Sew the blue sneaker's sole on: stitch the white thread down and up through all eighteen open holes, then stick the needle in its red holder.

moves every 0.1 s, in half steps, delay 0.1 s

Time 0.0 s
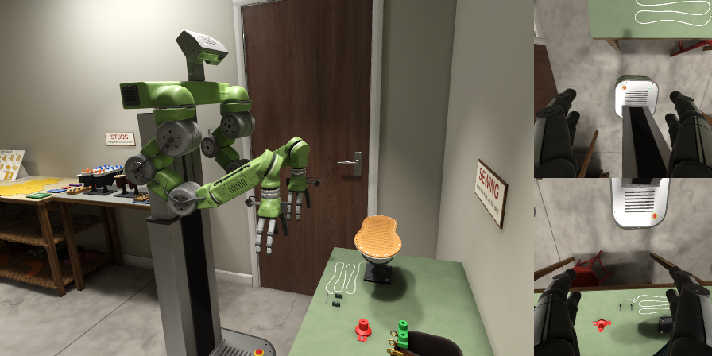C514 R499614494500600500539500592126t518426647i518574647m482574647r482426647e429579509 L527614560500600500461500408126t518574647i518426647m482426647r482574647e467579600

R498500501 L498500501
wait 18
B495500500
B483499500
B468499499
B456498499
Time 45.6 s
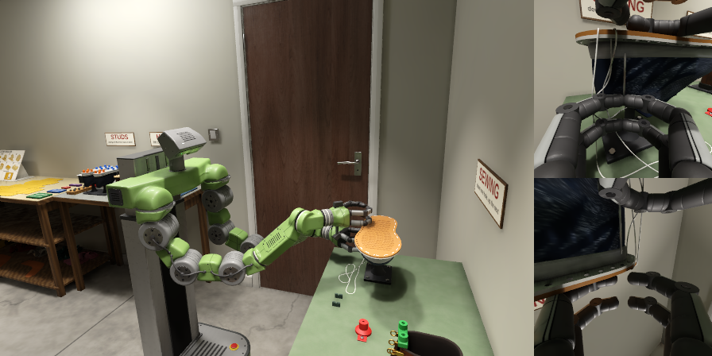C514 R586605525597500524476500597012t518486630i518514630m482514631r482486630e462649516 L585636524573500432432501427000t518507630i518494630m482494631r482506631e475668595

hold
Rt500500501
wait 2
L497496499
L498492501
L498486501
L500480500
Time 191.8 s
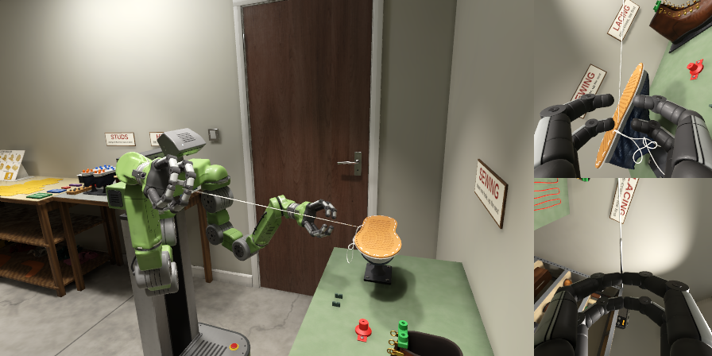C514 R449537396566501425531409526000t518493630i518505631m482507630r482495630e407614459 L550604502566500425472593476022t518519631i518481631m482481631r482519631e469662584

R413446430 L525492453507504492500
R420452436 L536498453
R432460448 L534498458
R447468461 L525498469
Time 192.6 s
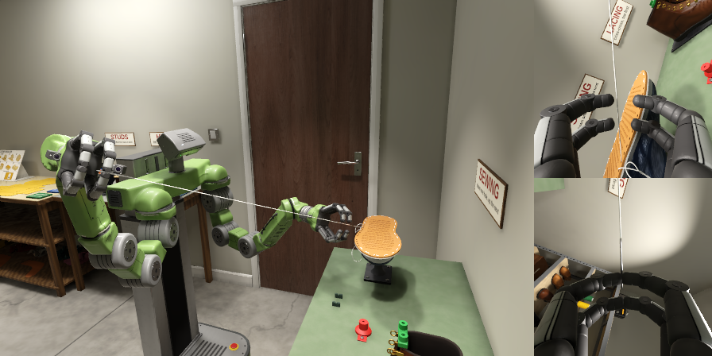C514 R428525378565501424531409526000t518493630i518505631m482507630r482495630e389596454 L558604489565500424474594478022t518519631i518481631m482481631r482519631e476655575

R493496499
R496496502
hold
hold
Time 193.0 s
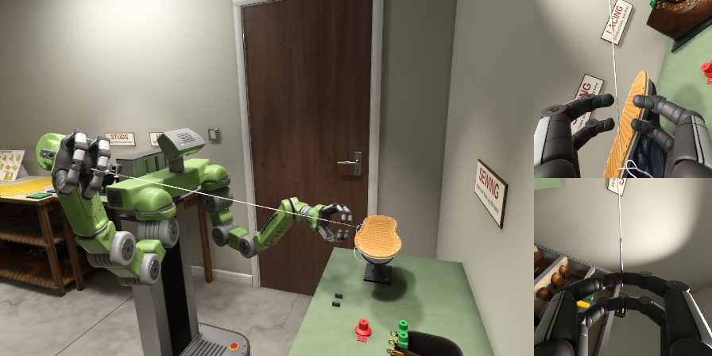C514 R427525377565500424531409526000t518493630i518505631m482507630r482495630e389596454 L558604489565500424474594478022t518519631i518481631m482481631r482519631e476656576

hold
hold
R498498505
R499498507
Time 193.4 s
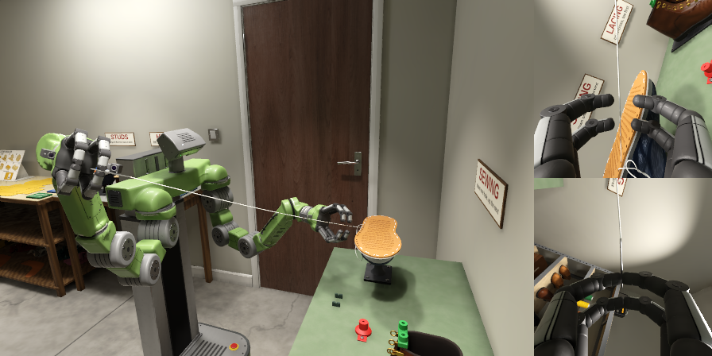C514 R427525378565500424531409526000t518493630i518505631m482507630r482495630e389596454 L558604489565500424474594478022t518519631i518481631m482481631r482519631e476656576

hold
hold
hold
hold
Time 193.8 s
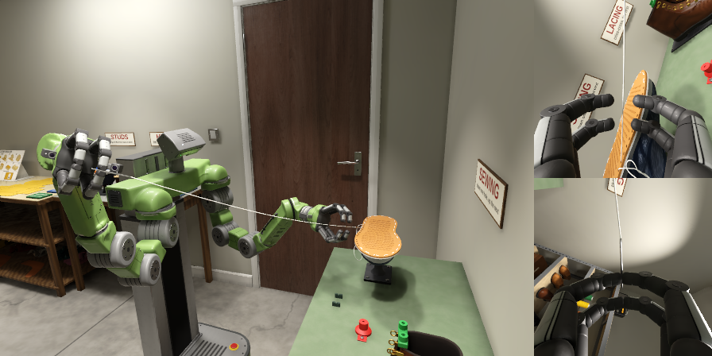C514 R427525378565500424531409526000t518493630i518505631m482507630r482495630e389596454 L558604489565500424474594478022t518519631i518481631m482481631r482519631e476656576

hold
hold
hold
hold
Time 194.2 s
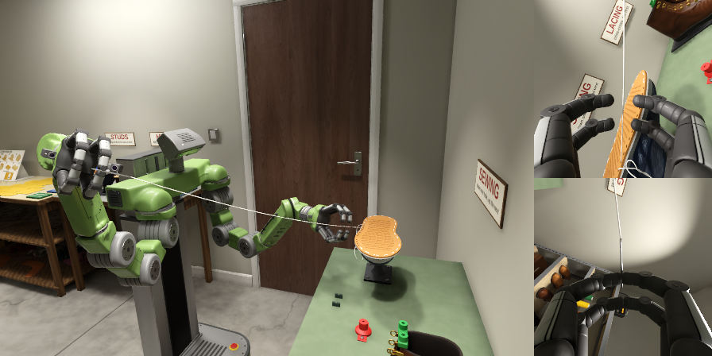C514 R427525378565500424531409526000t518493630i518505631m482507630r482495630e389596454 L558604489565500424474594478022t518519631i518481631m482481631r482519631e476656576

hold
hold
hold
hold
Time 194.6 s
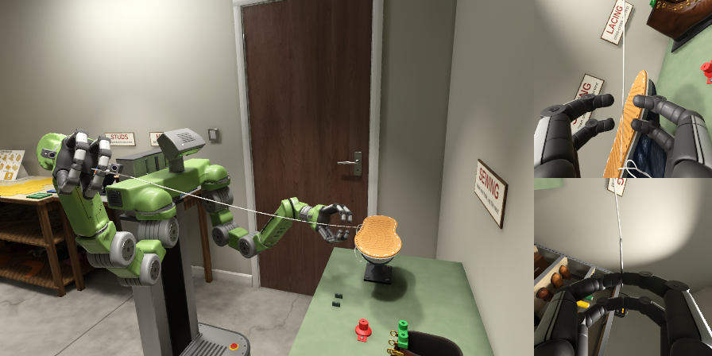C514 R427525378565500424531409526000t518493630i518505631m482507630r482495630e389596454 L558604489565500424474594478022t518519631i518481631m482481631r482519631e476656576

hold
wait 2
Lt500494500i500505500m500505500r500494500
hold
Lt500495500i500505500m500505500r500494500
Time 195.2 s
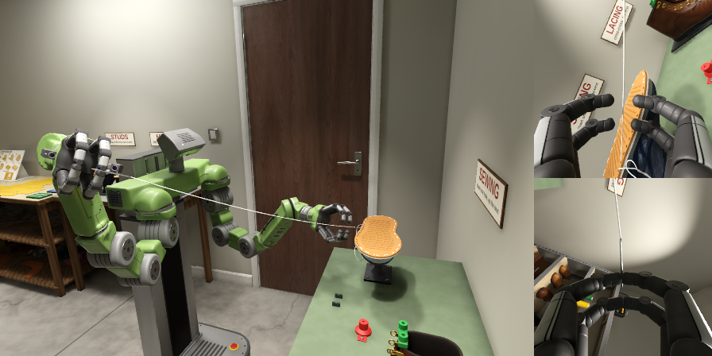C514 R427525378565500424531409526000t518493630i518505631m482507630r482495630e389596454 L558604489565500424474594478015t518515631i518484631m482485631r482515631e476656576

Lt500497500i500505500m500506500r500494500
Lt500498500i500505500m500505500r500494500
Lt500497500i500505500m500506500r500494500
Lt500496500i500505500m500506500r500494500
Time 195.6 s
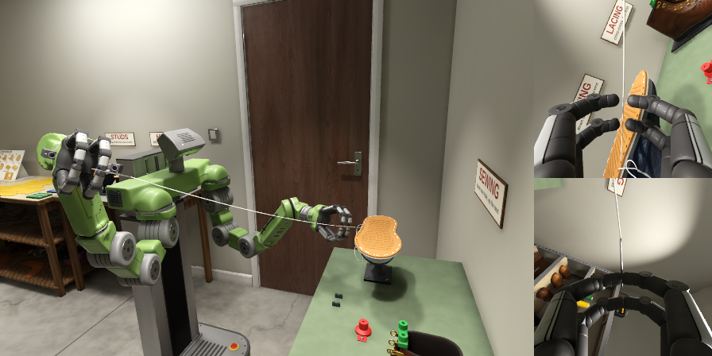C514 R427525378565500424531409526000t518493630i518505631m482507630r482495630e389596454 L558604489565500424474594478006t518511631i518490631m482491631r482508631e476656576

Lt500496500i500505500m500505500
Lt500496500i500505500m500506499r500494499
Lt500496500i500506500m500506499r500494499
R505500511501500497500 Lt500495500i500506500m500506499
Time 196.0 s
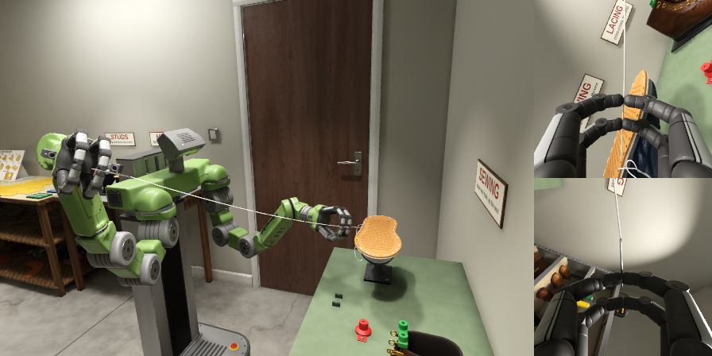C514 R427525378565500424531409526000t518493630i518505631m482507630r482495630e389596454 L558604489565500424474594478000t518507631i518495632m482494632r482505633e476656576

R515508524506498493500e509520496 L499498503498500501500t500495499i500505499e500498500
R533522544512496488500 L500488509488500508500t500498498i500504497m500505497r500495497
R554536570519492480500 L501472522473500517500t500496496i500508494m500509494r500491494
R569546589523490474500 L501448537452502531500t500495496i500509494m500510494r500489494
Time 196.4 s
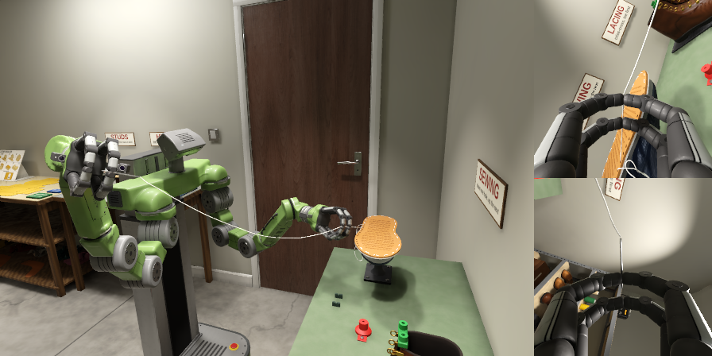C514 R434530387567500426521404519000t518493630i518505631m482507630r482495630e393603455 L558601491565497424468590469000t518507632i518495632m482495633r482505633e476655576

R578552598527488472500 L503428549432506544500
R582554601529488471500 L503416558422510551500r500490494
R580554602531488472500 L503412565422514551500
R580554602531486472500 L506410570426514545500
